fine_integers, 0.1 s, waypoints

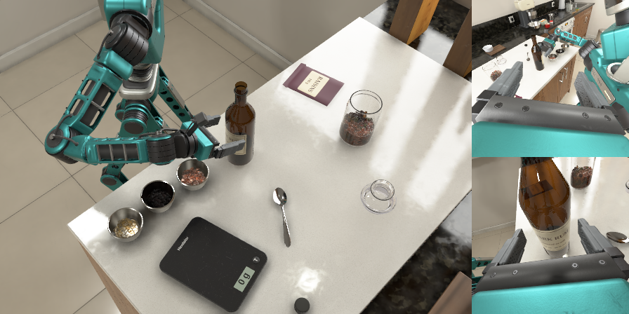R 324 -430 135, 71 58 -40, 63 -77 0, 94. L 294 86 414, -9 -96 -28, -96 16 -24, 94. Camera 355 -1201 1109, -1 58 -81, 100 2 1
32364,-42955,13478,-22260,-7956,-14496,9400,29357,8600,41359,11595,-16658,11645,9400

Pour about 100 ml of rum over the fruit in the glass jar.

35531,-40489,12196,-22268,-7940,-14518,9400,29358,8594,41380,11593,-16657,11641,9400
